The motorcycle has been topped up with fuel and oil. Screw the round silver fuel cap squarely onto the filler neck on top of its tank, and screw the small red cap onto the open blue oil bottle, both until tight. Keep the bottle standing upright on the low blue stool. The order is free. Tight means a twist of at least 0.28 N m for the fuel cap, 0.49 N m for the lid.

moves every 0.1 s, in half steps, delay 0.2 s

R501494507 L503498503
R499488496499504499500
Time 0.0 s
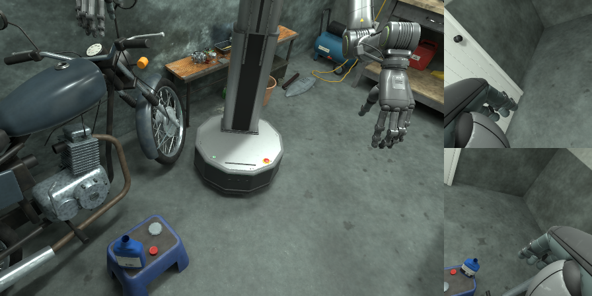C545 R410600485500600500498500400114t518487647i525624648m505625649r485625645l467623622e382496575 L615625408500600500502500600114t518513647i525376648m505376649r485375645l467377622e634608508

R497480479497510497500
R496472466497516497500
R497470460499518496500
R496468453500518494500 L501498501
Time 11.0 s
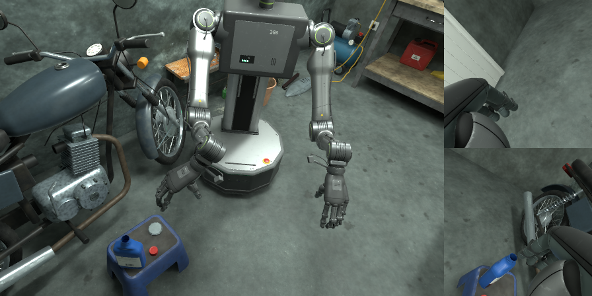C545 R479723399500600500408500460114t518487647i525624648m505625649r485625645l467623622e488699488 L616737408500600500502500600114t518513647i525376648m505376649r485375645l467377622e634718508

R501552501e500548500 L500550503e499548501
R500548500e500546500 L500546503e499548499
R499548501e500548497 L499546501e499548499
R499544501e500548497 L500546500e499548496
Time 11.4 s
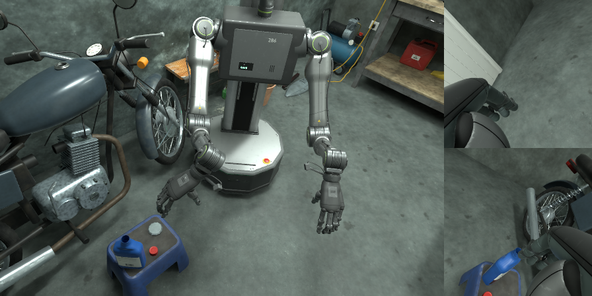C545 R479732398500600500408500460114t518487647i525624648m505625649r485625645l467623622e488708489 L616746408500600500502500600114t518513647i525376648m505376649r485375645l467377622e634727509

R500546503e499548499 L500546500e500548497
R501548501e501548499 L500548500e499548499
R500548503e500548500 L500546503e499548499
R499548501e500548500 L500548503e499548499
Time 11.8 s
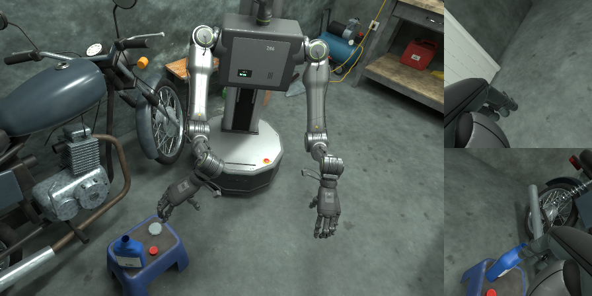C545 R479740399500600500408500460114t518487647i525624648m505625649r485625645l467623622e488717489 L616755408500600500502500600114t518513647i525376648m505376649r485375645l467377622e634736509

R499546501e499548499 L499546501e499548499
R500546500e500548497 L500546500e500548497
R500548500e501550499 L500548500e500550497
R500550503e500550500 L501550501e500552500
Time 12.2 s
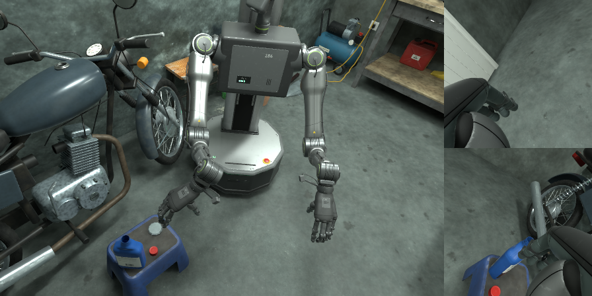C545 R479750399500600500408500460114t518487647i525624648m505625649r485625645l467623622e488726489 L616764408500600500502500600114t518513647i525376648m505376649r485375645l467377622e634745509

R500548503e500550500 L500550503e499550499
R500548503e500550500 L499550501e499550499
R500550500e500550500 L499550501e499550499
R500552500e500550500 L500550500e499550499
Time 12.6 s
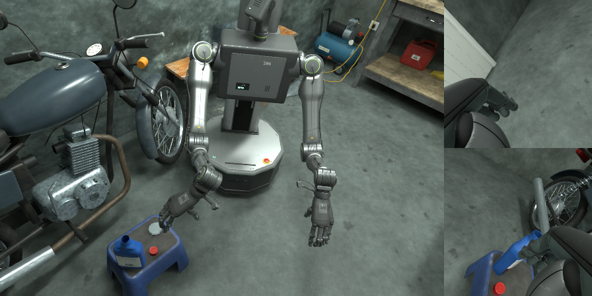C545 R479760399500600500408500460114t518487647i525624648m505625649r485625645l467623622e488736489 L616774408500600500502500600114t518513647i525376648m505376649r485375645l467377622e634755509

R500548500e499548499 L500546500e500548497
R499546501e499548499 L500544500e500548497
R499548501e500550500 L499546501e499550499
R499550501e500550500 L500550503e500552500
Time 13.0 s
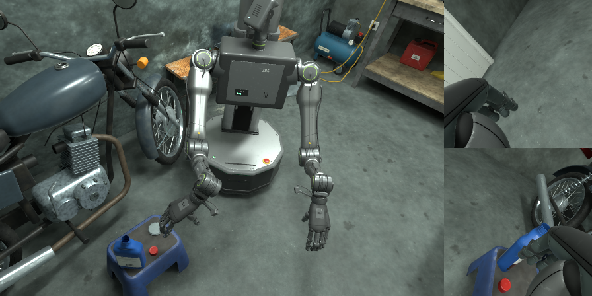C545 R479768399500600500408500460114t518487647i525624648m505625649r485625645l467623622e488745489 L616782408500600500502500600114t518513647i525376648m505376649r485375645l467377622e634764509

R501550501e500550500 L500552503e500552500
R501548501e500550500 L501548501e500550500
R501546501e500550500 L500546500e499548499
R499548501e500548500 L500546500e499548499
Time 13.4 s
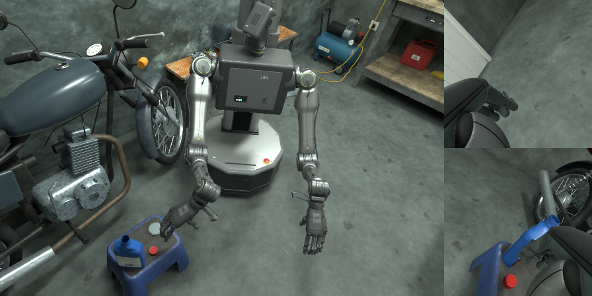C545 R479778399500600500408500460114t518487647i525624648m505625649r485625645l467623622e488754489 L616792408500600500502500600114t518513647i525376648m505376649r485375645l467377622e634774509

R499546501e500548500 L500546500e499548499
R499544501e499546499 L500544500e500548497
R500536500e499546496 L500538500e502546496
R500528500e499538496 L499528501e500538494
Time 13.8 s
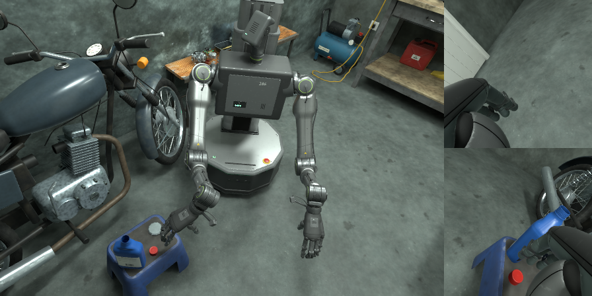C545 R479788399500600500408500460114t518487647i525624648m505625649r485625645l467623622e488763489 L616802408500600500502500600114t518513647i525376648m505376649r485375645l467377622e634782509

R500518500e500526497 L499518501e500526497
R500510500 L500508500
L501504501
hold
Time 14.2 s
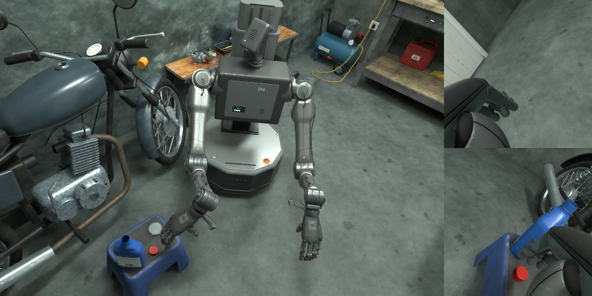C545 R479791399500600500408500460114t518487647i525624648m505625649r485625645l467623622e488768488 L615805408500600500502500600114t518513647i525376648m505376649r485375645l467377622e634788508

R500500503
hold
hold
hold
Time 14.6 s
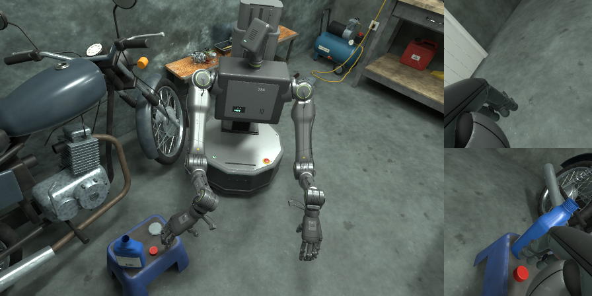C545 R479791399500600500408500460114t518487647i525624648m505625649r485625645l467623622e488769488 L616805408500600500502500600114t518513647i525376648m505376649r485375645l467377622e634788508

hold
Ri501500500r500488501l500497502
Ri502500500m501500500r500451492l502474508
Ri503500500m502500500r502431465l507437495
Rm502500500r503444438l509430461
Rm502500500r503476447l506458446
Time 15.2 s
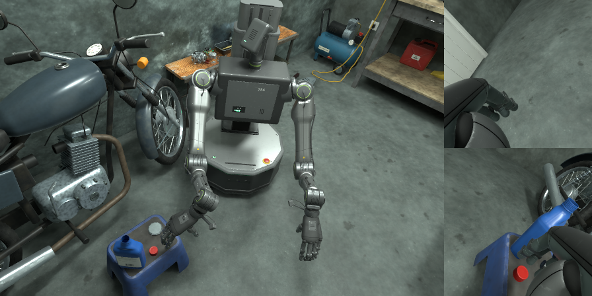C545 R479791399500600500408500460114t518487647i528624648m506625649r486559620l471570625e488769488 L616805408500600500502500600114t518513647i525376648m505376649r485375645l467377622e634788508

Rm501500500l501490460
Rl500501485
Ri500499500r500500498l500501494
R497518497500508500500t500503501i500494501m500496500l501501496
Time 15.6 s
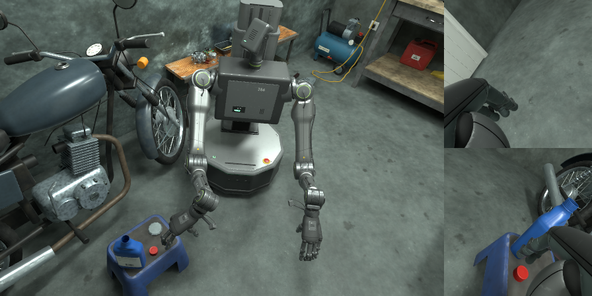C545 R479791399500600500408500460114t518487647i528624648m508625649r488548580l474546575e488769488 L616805408500600500502500600114t518513647i525376648m505376649r485375645l467377622e634788508

R491550492501524501500t500507501i500491501m500493500
R491578508494546500500t500510501i500490500m500490500
R498586540482566497500t500510500i500490500m500490500
R470572548476570500500t500510500i500490500m500490500
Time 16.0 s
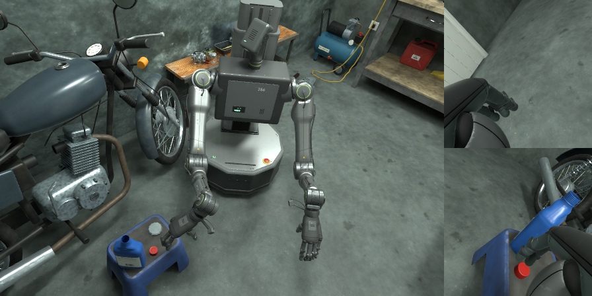C545 R478801399500600499402500478099t518496648i528612649m507615649r488548579l475547571e489768487 L616805408500600500502500600114t518513647i525376648m505376649r485375645l467377622e634788508

R421546525480562502500t500510500i500490500m500490500
R376518495489550499500t500511500i500490500m500489500
R358502482496538498500t500511500i500490500m500489500
R375490480499528499500t500510500i500496500m500489500
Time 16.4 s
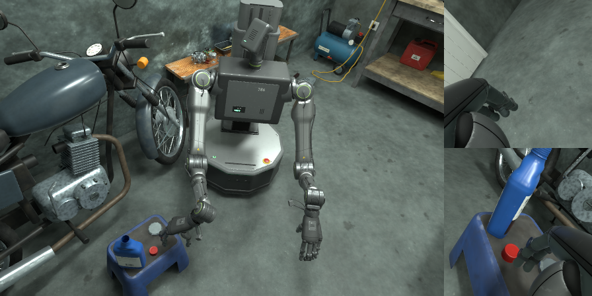C545 R463809402497599488401499516072t518510648i528599649m507602649r488548579l475547571e484771490 L616805408500600500502500600114t518513647i525376648m505376649r485375645l467377622e634788508

R405490486500520500500t500508500i500495500m500495500 L500498500
R442490492499512499500t500503500i500496500m500495500
R472494498t500502500
Rt500503500r500500499
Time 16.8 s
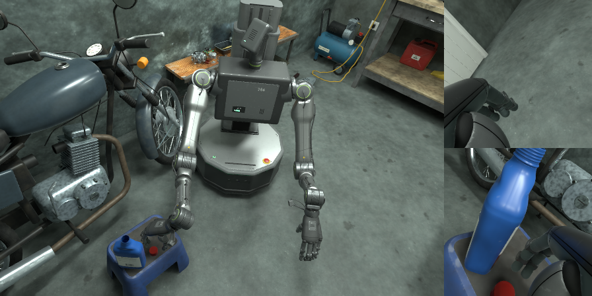C545 R447808399497599488404500527057t518518648i528593649m507594649r488548579l475547571e473762484 L616805408500600500502500600114t518513647i525376648m505376649r485375645l467377622e634788508

Rt500510499i500495499m500495499r500500497l500500497
Rt500501500i500499500m500499500r500501500l500499500
Ri500501500m500502500r500500501l500500501
hold
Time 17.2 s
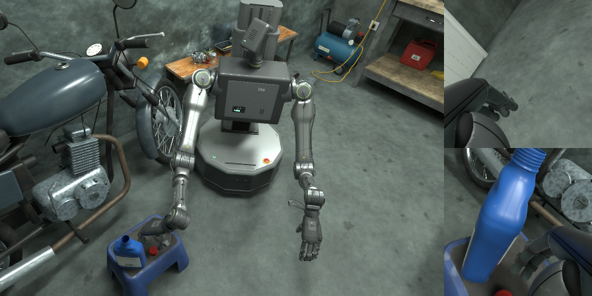C545 R446808399497599488404501528047t518524648i528589649m507589649r488548577l475546569e472762484 L616805408500600500502500600114t518513647i525376648m505376649r485375645l467377622e634788508

Rt500498500
R501498499
hold
hold
hold
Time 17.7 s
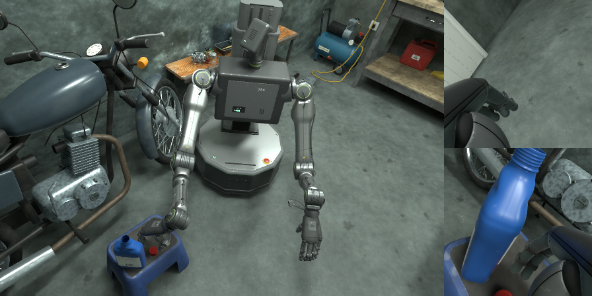C545 R446808399497599488404500528054t518520648i528591649m507592649r488548578l474547571e472761484 L616805408500600500502500600114t518513647i525376648m505376649r485375645l467377622e634788508

R501502501
R501520501
R501540504501500501500
R501550504
R501546504
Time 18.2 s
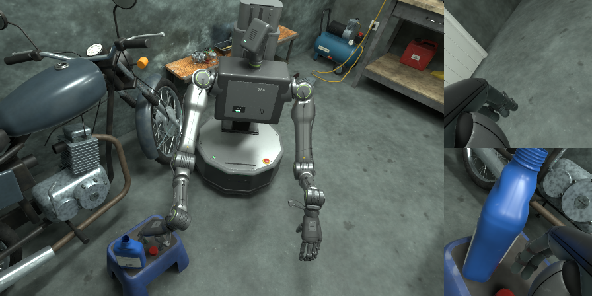C545 R446812399497599488404500528054t518520648i528591649m507592649r488548578l474547571e473762484 L616805408500600500502500600114t518513647i525376648m505376649r485375645l467377622e634788508

R501536501
R501528501
R501516501
hold
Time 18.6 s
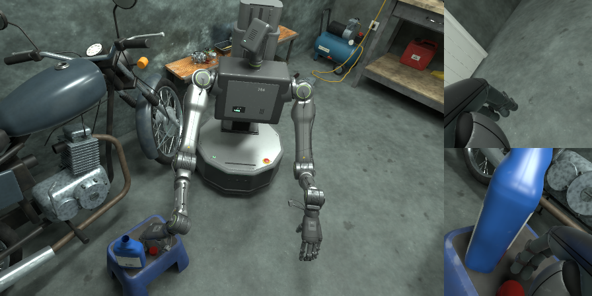C545 R446819399496599489404500528054t518520648i528591649m507592649r488548578l474547571e474762484 L616805408500600500502500600114t518513647i525376648m505376649r485375645l467377622e634788508

R500500503
Rt500502500i500498500m500499500
Rt500506500i500495500m500495500
R500498500t500509500i500492500m500492500
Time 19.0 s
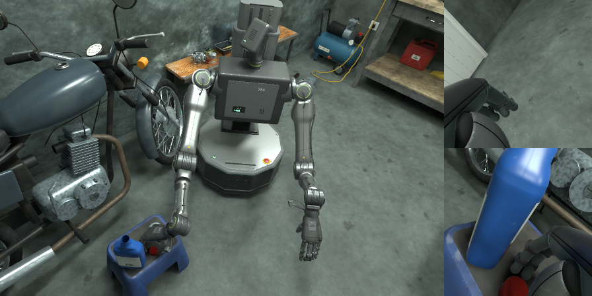C545 R446821399496599488404500527052t518521648i528590649m507591649r488548578l474547571e474763484 L616805408500600500502500600114t518513647i525376648m505376649r485375645l467377622e634788508

Rt500511500i500490500m500490500
Rt500511500i500489500m500489500
Rt500509500i500495500m500490500
Rt501510497i499496498m500497498r500500499l500500499
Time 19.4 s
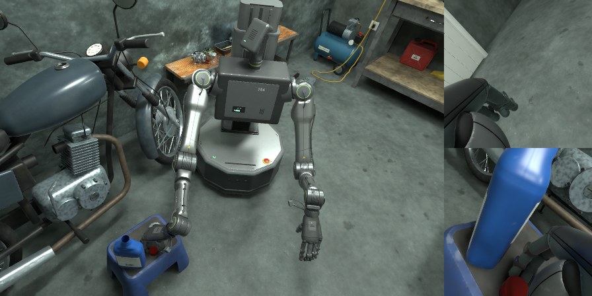C545 R446820399496599488404500528033t518530649i528580650m507581650r488548578l474547571e474762484 L616805408500600500502500600114t518513647i525376648m505376649r485375645l467377622e634788508

Rt502523493i498491497m500493496r500500497l501500497
Rt503528490i498488496m499490495r500500496
Rt502520494i499489497m500491497r500500496l501501497
Rm500491497r500500497l501501497
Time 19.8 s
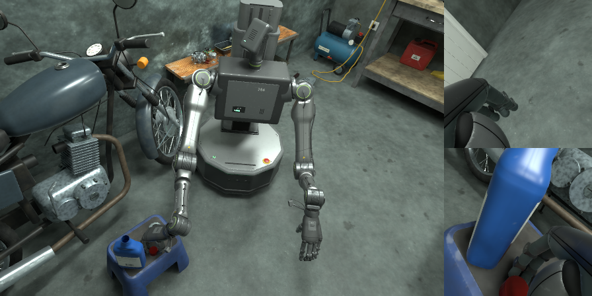C545 R446821399496599488404500527031t518533648i528581649m507581649r488548575l475547568e474762484 L616805408500600500502500600114t518513647i525376648m505376649r485375645l467377622e634788508

Rr500500497l501501497
Rr500501497l500500497
Rr500501497l500500497
Rr500501497
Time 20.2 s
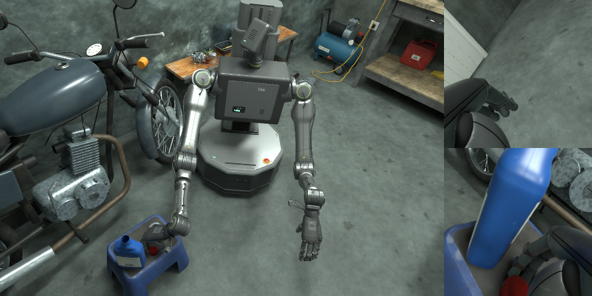C545 R446821399496599488404500527031t518532648i529581649m507581649r489548571l475548564e474762484 L616805408500600500502500600114t518513647i525376648m505376649r485375645l467377622e634788508

Rr500501497l500501498
hold
hold
R501468507r499502499l500501499
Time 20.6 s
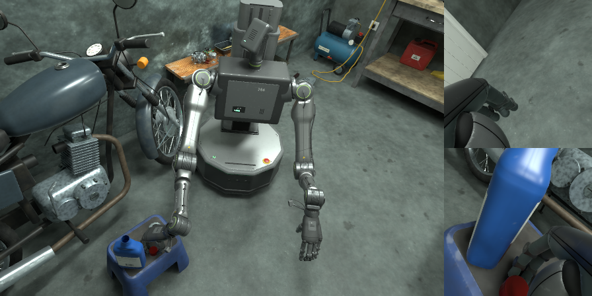C545 R446821399496599488404500527031t518532648i529581649m507581649r489549568l474549562e474762484 L616805408500600500502500600114t518513647i525376648m505376649r485375645l467377622e634788508

R499440511501496499500
R488424519503482495500
R476428527506468492500t503523493i498488497m500490496r500501499
R464432535508458491500t503527491i498485496m499488495
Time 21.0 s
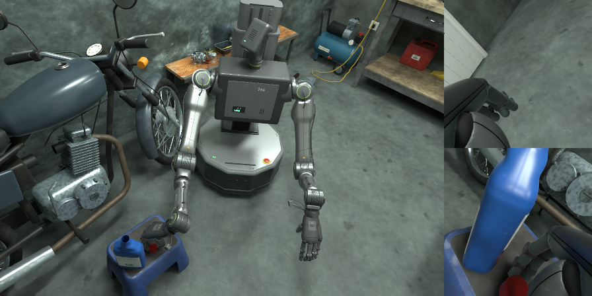C545 R446812401498599489403501524031t518532648i529581649m507581649r488551567l474550561e472765486 L616805408500600500502500600114t518513647i525376648m505376649r485375645l467377622e634788508

R454422538511442488500t503529490m499487495
R442408540515426487500
R433402533521412487500t503528490i497484495
R431400521522406489500
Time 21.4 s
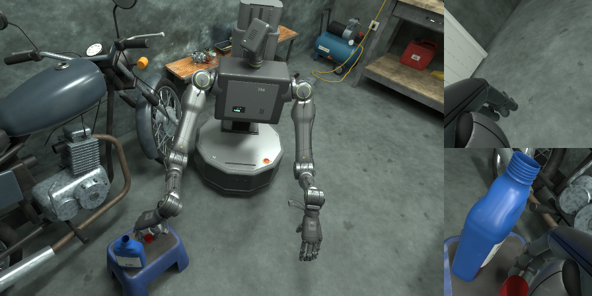C545 R438797408509600498402508484030t518533648i529581649m507581648r488551567l474550561e458770494 L616805408500600500502500600114t518513647i525376648m505376649r485375645l467377622e634788508

R429402507522404489500
R427404493519402488500
R423406477512402487500
R421410463505404485500
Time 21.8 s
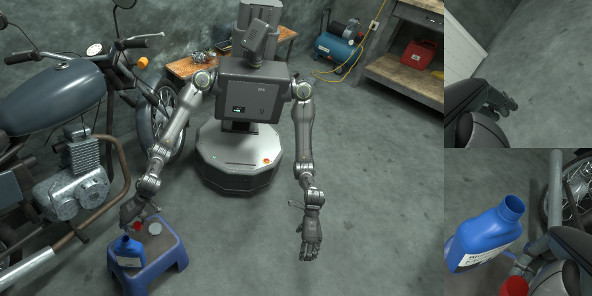C545 R427782410511598516424518438030t518533647i528581649m507581648r488551567l474550561e437759496 L616805408500600500502500600114t518513647i525376648m505376649r485375645l467377622e634788508

R429420453497410484500
R442434447488418484500
R454446445481424485500
R469460447475428484500
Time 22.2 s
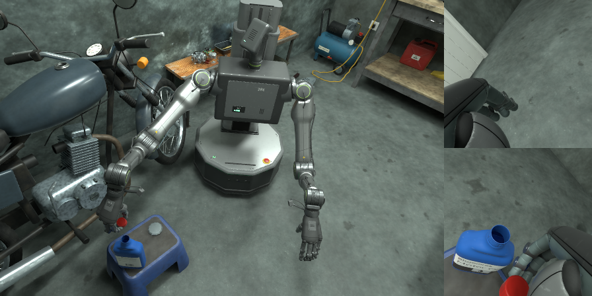C545 R414768402508597524472525407030t518533647i528581649m507581648r488551567l474550561e425740493 L615805408500600500502500600114t518513647i525376648m505376649r485375645l467377622e634788508

R482470449472432487500
R496478456471436488500 L501498501
R508480464469444490500
R511484477475458490500
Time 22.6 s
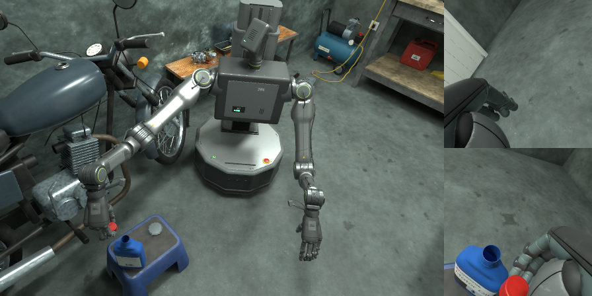C545 R410763392509599512522510403030t518533647i528581649m507581648r488551567l474550561e424726487 L615805408500600500502500600114t518513647i525376648m505376649r485375645l467377622e634788508

R508490488485478495500
hold
hold
Rt502521494i499488497m501491497
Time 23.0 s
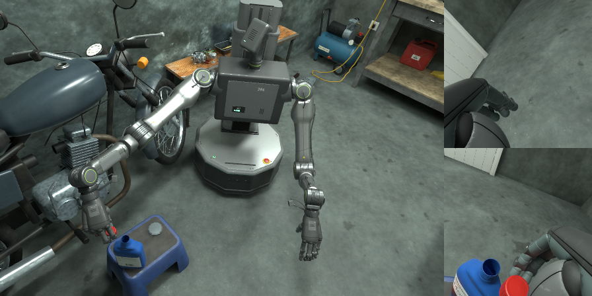C545 R412761389511599505535500407030t518533647i528581649m507581648r488551567l474550561e425721486 L616805408500600500502500600114t518513647i525376648m505376649r485375645l467377622e634788508

Rt501519495i499489497m501492497
hold
hold
R501496504
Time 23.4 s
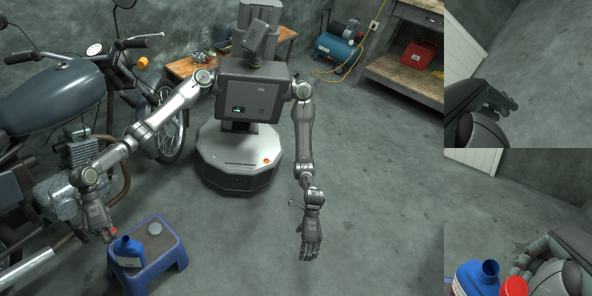C545 R412761389511599504535500406031t517532648i528580649m508581648r488551567l474550561e424721486 L616805408500600500502500600114t518513647i525376648m505376649r485375645l467377622e634788508

hold
hold
hold
R524494500493500498500
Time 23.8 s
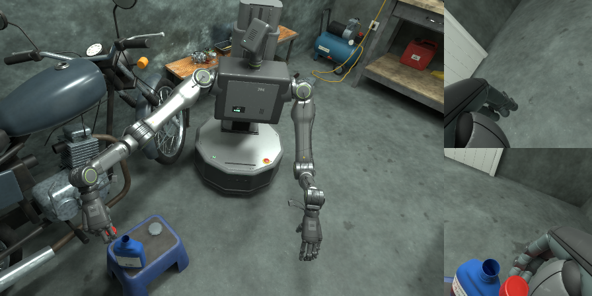C545 R412761389511599504535500406031t517532648i528580649m508581648r488551567l474550561e424722486 L616805408500600500502500600114t518513647i525376648m505376649r485375645l467377622e634788508

R544494498486500496500
R560496498479498494500t503520494
R558498499479498494500t504523493i498488497m499490497
R548504500481498493500t504526492i498486496m499489496
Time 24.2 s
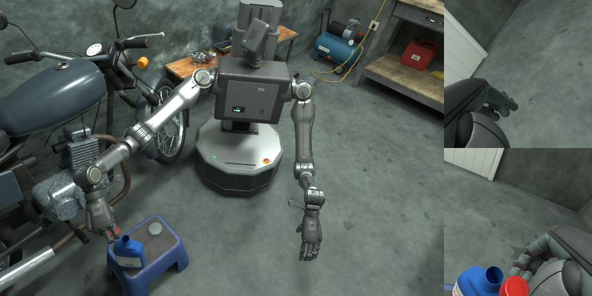C545 R419761388513599496535491407031t518532648i528580649m508581648r488551567l474550561e422730490 L616805408500600500502500600114t518513647i525376648m505376649r485375645l467377622e634788508

R532512503483500493500t504529490i498485495m499487495
R517516504488500495500
R508514503t503526492i498486496m500489496
R503510500t503522494i498488497m500491497
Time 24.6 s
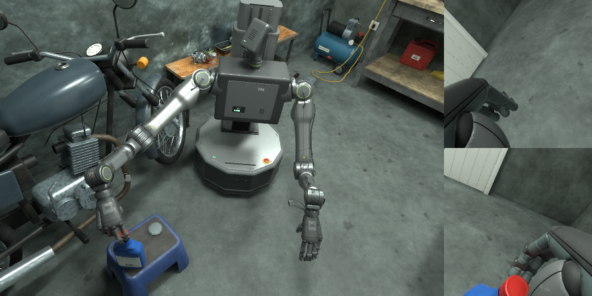C545 R424763388516598487535482408030t518532647i529580649m507581648r488551567l474550561e421739496 L616805408500600500502500600114t518513647i525376648m505376649r485375645l467377622e634788508

R501508499t502519495i498489498m500492498
R500506497i498489497
R502502496m500492497
R504500496503500500500
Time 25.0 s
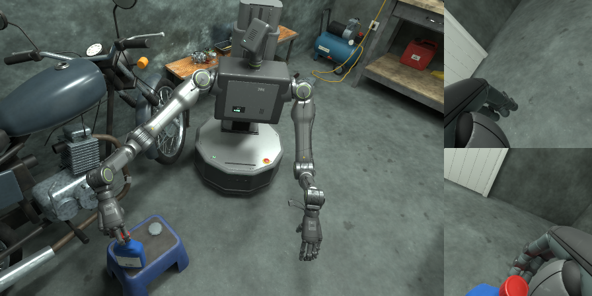C545 R424765387516598486535481408031t518532648i528581649m507581649r488551567l474550561e421740496 L616805408500600500502500600114t518513647i525376648m505376649r485375645l467377622e634788508

R506500498504500502500
R507500499507500502500
R504500499508500503500
R502498496512500505500
